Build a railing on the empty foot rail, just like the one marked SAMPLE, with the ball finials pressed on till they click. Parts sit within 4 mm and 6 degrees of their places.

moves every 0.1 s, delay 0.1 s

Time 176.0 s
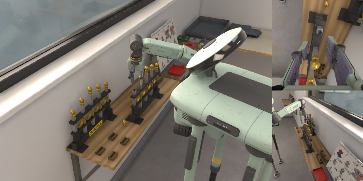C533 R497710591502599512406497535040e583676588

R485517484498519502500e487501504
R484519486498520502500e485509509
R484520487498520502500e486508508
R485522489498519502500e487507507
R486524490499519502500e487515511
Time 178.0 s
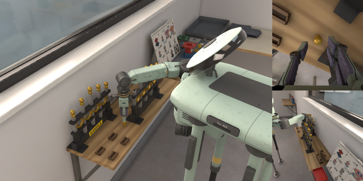C533 R481758577500600500494500600045e569693598

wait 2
R500507501499501500500
R500515501
R500519501
R500517500
R500513500
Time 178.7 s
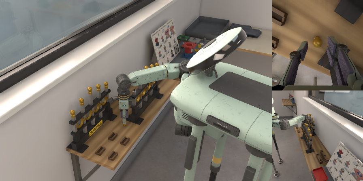C533 R481764577500600499495501600045e569697599

R500509500
R500504500
hold
hold
R500500500500500500460
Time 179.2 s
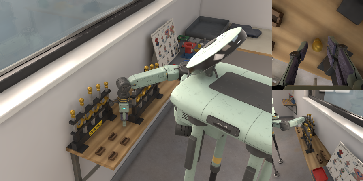C533 R482767577500600500495500600045e569698600

R500500500500500500460
R500500500500500500460
R500500500500500500460
hold
hold
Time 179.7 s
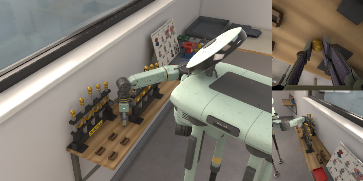C533 R482767577500600500495500600023e569698600

hold
hold
hold
hold
R499487500
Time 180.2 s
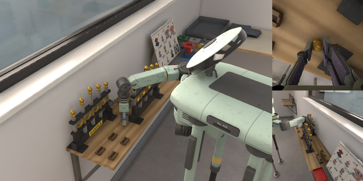C533 R482767577500600499495501600022e569698600

R498473499
R497468499500498500500
R496470499500495500500
R496468499500490499500
R498464500500484499500
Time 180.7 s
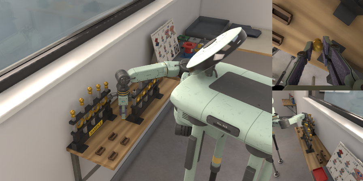C533 R480750577500600500484500599022e568691598

R502463501500481500500
R504462503500480500500
R506464503500480500500
R507463504500480500500
R508463505500480499500
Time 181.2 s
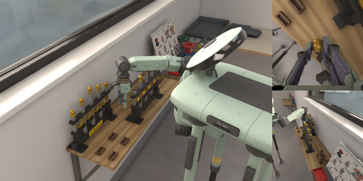C533 R482732578499600500453500588022e570687596

R509464506500481499500
R510467507500481500500
R512468509500480500500
R514472511500480499500
R515477513500481499500e509495496
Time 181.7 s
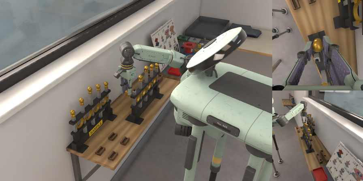C533 R488714582500600500425500566022e571686595

R516484515500482500500e514493494
R517489516500484500500e515496495
R515494514500489500500e514498496
R511498511e511497496
R506500506501499499500
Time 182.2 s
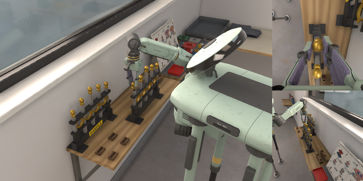C533 R496709590500600499411500546022e579684593

hold
hold
R500500500
hold
R500505500
R499509499501499501500
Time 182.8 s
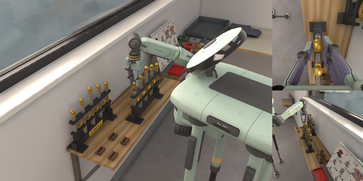C533 R496710590500600500411500546022e579684593

R500512499
R500512500
R500512500
R500511500
hold
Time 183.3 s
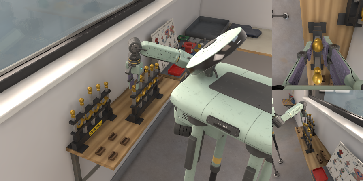C533 R496715590499600501411499546022e580686594

hold
R499503501
R499498501
R500495501
R500492500
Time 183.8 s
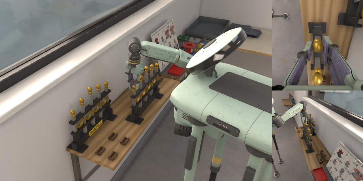C533 R496714590500600500411500546022e580686594

R500494500
R500497500
hold
R500499500501500500500
R500500500
R500505500
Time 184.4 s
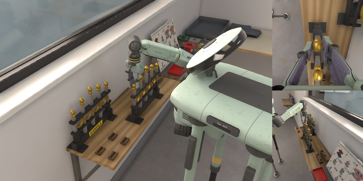C533 R496712590500600501411500546022e580685593

R500509500
R500507501
R500503501500500500518
R500501500
hold
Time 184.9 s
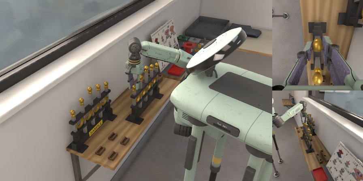C533 R496715590500600501411500546027e580686594

hold
hold
hold
R500498500
R500490500
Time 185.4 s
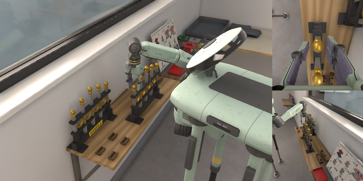C533 R496715590500600501411499546041e580686594

R502481499
R506478497
R513479494
R526485487
R539492480500500500519e535498487
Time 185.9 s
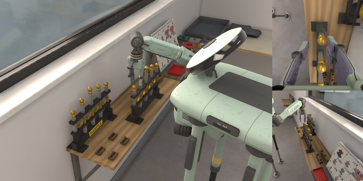C533 R502705587500600501411499546041e584682591

R546499476e548494477
R548505475e550498474
R547509475e547506476
R542510478e544503471
R532508483e534500474
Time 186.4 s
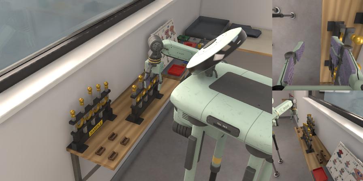C533 R528708574499600502411498546060e609683578

R522505488
R511502494
hold
hold
hold
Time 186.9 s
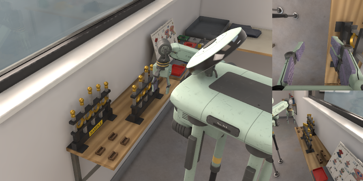C533 R532708572499600501411499546060e615684574

hold
hold
hold
hold
hold
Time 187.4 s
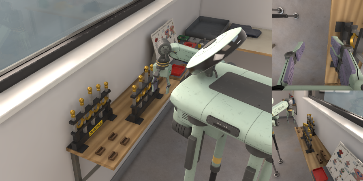C533 R532708572500600501411499546060e615684574

hold
hold
hold
hold
hold
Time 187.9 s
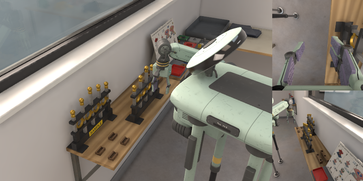C533 R532708572500600501411499546060e614684574

done
